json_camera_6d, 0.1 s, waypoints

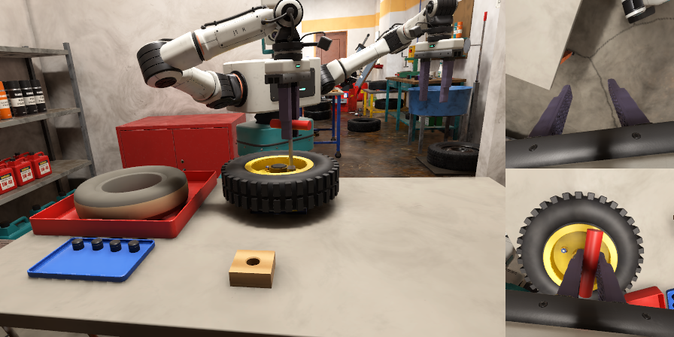R 89 -84 782, 6 96 29, -58 27 -77, 21. L 559 -220 1018, 6 95 29, -38 -25 89, 62. Base. Camera 1197, -6 -96 -29
{"right": {"position": [0.089, -0.084, 0.782], "rotation": [0.812, 0.122, -0.570, -0.580, 0.268, -0.769], "gripper": 0.021}, "left": {"position": [0.559, -0.220, 1.018], "rotation": [-0.923, 0.164, -0.349, -0.381, -0.249, 0.891], "gripper": 0.062}, "base": [0.000, 0.000, 0.000]}

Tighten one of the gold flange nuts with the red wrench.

{"right": {"position": [0.089, -0.083, 0.783], "rotation": [0.811, 0.122, -0.571, -0.581, 0.267, -0.768], "gripper": 0.000}, "left": {"position": [0.560, -0.220, 1.018], "rotation": [-0.926, 0.161, -0.340, -0.372, -0.248, 0.895], "gripper": 0.062}, "base": [0.000, 0.000, 0.000]}
